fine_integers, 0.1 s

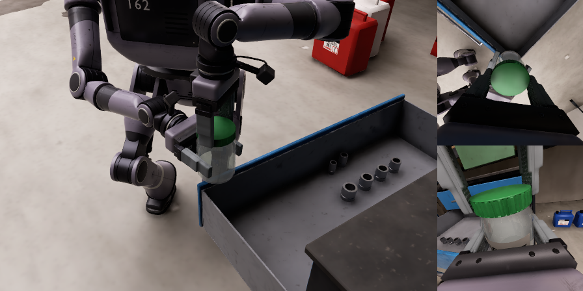R 508 253 211, 50 86 -8, 86 -51 0, 81. L 500 240 280, 1 0 -100, 97 -24 1, 74. Camera 1099 378 742, -75 -17 -64, -22 98 0
50836,25281,21138,-16657,-9553,-15318,8086,50038,23988,27985,24656,19363,86,7410

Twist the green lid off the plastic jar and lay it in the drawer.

50817,25271,21144,-16684,-9497,-15322,7174,50037,23985,28385,19570,24510,107,6411
